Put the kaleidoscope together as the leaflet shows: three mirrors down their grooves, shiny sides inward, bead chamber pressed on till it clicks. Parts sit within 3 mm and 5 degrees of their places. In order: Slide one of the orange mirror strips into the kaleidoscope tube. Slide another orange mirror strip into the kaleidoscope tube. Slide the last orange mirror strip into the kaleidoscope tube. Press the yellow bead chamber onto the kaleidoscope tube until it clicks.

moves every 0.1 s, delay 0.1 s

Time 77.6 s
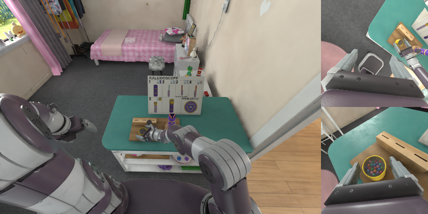C548 R467694366433556549559500581085e524605302 L416624319504595530591484539094e454531261

R501499499500499500460
R501499499500500500460
R501499499501500500490
R501492499501500501490
R501480500500500501490
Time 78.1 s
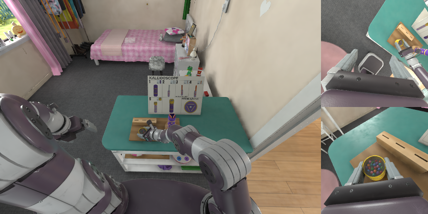C548 R467694365433556548558499581056e524604302 L416624319504595530591484539094e454531261

R506465501
R513453502
R522446504
R531445507
R537447509
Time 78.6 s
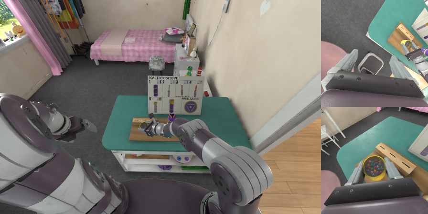C548 R474673367433556549558500581056e531585298 L416625319504595530591484539094e454531261

R540449510
R545455510500499499500
R551463511
R556476512
R557489513
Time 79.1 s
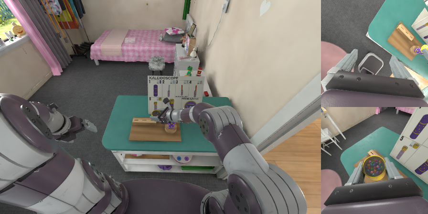C548 R497650372432556548558499582056e545568297 L416624319504595530591484539094e454531261

R550501511
R536508508
R521509505500500500500
R509505502
hold
